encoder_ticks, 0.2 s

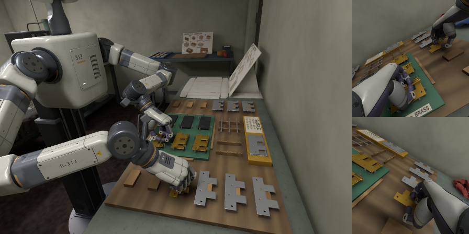R joints 27 59 -31 107 57 -59 33, 552 -297 870, -2 25 -97, 100 6 -1, 13, tips 18 27 107, 18 67 108, 6 44 74, -10 40 66, -22 39 59. L joints 66 11 -91 112 24 -86 101, 452 -115 877, 6 -24 -97, -99 7 -8, 0, tips 18 -40 106, 19 -54 108, 7 -45 63, -10 -43 56, -22 -41 51. Torso joints 678. Base. Camera 669 -704 1296, -23 86 -45, 97 22 -6
2360,2722,1693,3264,2701,1375,2429,13,18,27,107,18,67,108,6,44,74,-10,40,66,-22,39,59,2800,2175,1016,3325,2317,1065,3194,0,18,-40,106,19,-54,108,7,-45,63,-10,-43,56,-22,-41,51,678,0,0,2048

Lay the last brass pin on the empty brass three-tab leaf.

2352,2718,1690,3258,2694,1385,2427,13,18,27,107,18,67,108,6,44,74,-10,40,66,-21,39,59,2800,2178,1018,3309,2318,1083,3184,0,19,-44,104,20,-51,106,7,-45,63,-10,-44,55,-21,-41,51,678,0,0,2048
